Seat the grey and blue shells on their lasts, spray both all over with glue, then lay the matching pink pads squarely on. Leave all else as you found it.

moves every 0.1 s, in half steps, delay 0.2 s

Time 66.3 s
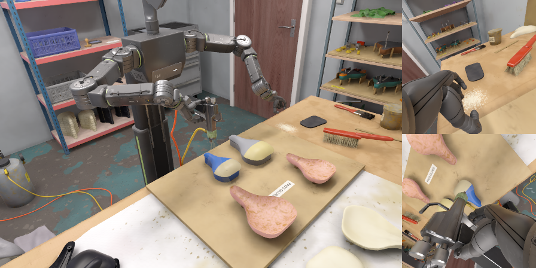C531 R493617491575513565486599496060t512504605i520579606m504576606r491536547l482535543e389588477 L601673586527592472425502434031t512491591i513431592m505464562r492466556l482467550e551593643

R504498538e510502498
R514496534e520502497
R522496533e528502495
R527498530e534502494
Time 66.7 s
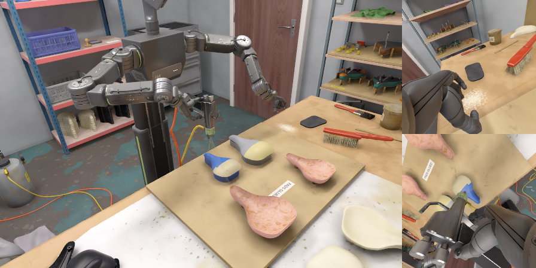C531 R492617496575513565486599496060t512504605i520579606m505576606r491536547l482535543e387588477 L601673586527592472425502434031t512491591i513431592m505464562r492466556l482467550e551593643

R529498530e536502494
R529498530e536500494
R529496530
R527496530
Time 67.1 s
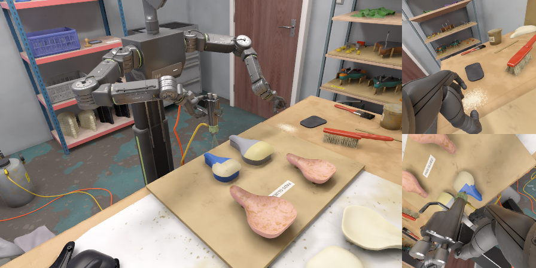C531 R497617502575513565486599496060t512504605i519579606m505576606r491536547l482535543e391588477 L601673586527592472425502434031t512491591i513431592m505464562r492466556l482467550e551593643

R529496530
R529496530
R529498528
R529498528
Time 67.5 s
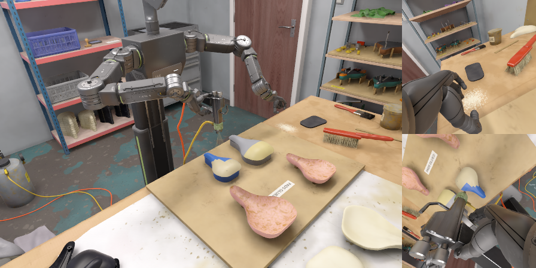C531 R502617506575513565486599496060t512504605i519579606m505576606r491536547l482535543e397588476 L601673586527592472425502434031t512491591i513431592m505464562r492466556l482467550e551593643

R529498528
R527498530
R527498530
R527498530
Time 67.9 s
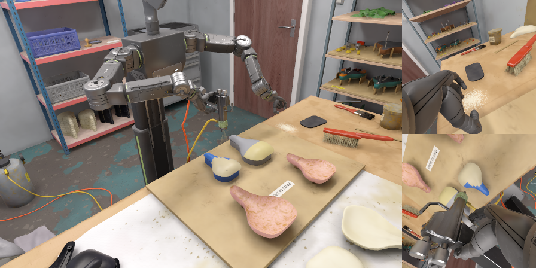C531 R507617511575513565486599496060t512504605i519579606m505576606r491536547l482535543e402589476 L601673586527592472425502434031t512491591i513431592m505464562r492466556l482467550e551593643

R530496532
R532496531
R536496535
R539496538
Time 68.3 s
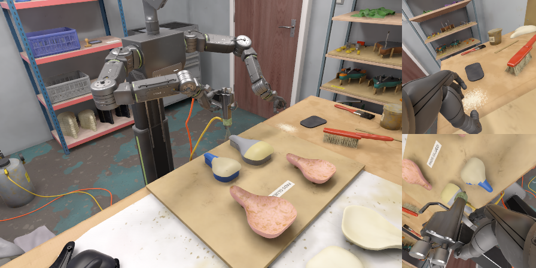C531 R512617515575513565486599496060t512504605i519579606m505576606r491536547l482535543e408589476 L601673586527592472425502434031t512491591i513431592m505464562r492466556l482467550e551593643

R541496542
R544496543e556492509
R544496543
R541498542
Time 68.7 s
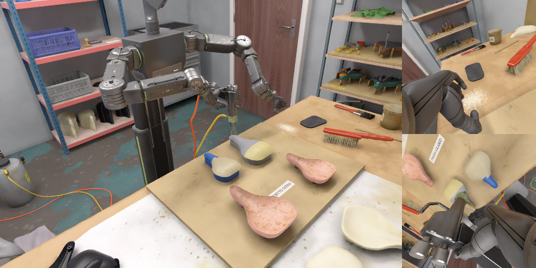C531 R518617520575513565486599496060t512504605i519579606m505576606r491536547l482535543e416589477 L601673586527592472425502434031t512491591i513431592m505464562r492466556l482467550e551593643

R539498538
R534498535
R532496531
R529496530
